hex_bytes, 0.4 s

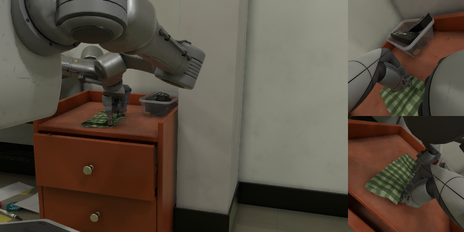R -208 373 1350, -3 100 1, 7 -1 100, 0, tips 17 42 134, 18 55 136, 7 48 68, -11 47 60. L -188 373 1476, 3 100 -1, -66 1 -75, 0, tips 17 -42 134, 18 -55 136, 7 -48 68, -11 -46 60. Camera 789, 0 25 97, 100 -2 0

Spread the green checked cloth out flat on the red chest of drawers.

83380D742800800800FFF8008027F48008008008008008008008008007E880D73E8008717FDFE9800800800800800800800800800800800800
